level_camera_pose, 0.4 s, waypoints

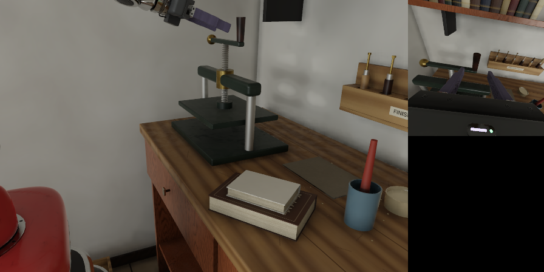R 43 34 985, 85 36 39, 42 0 -91, 71. Camera 429, 0 35 94, 100 1 0
R511509496585536539542500409071

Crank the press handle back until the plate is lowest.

R515507499584535541544500410071
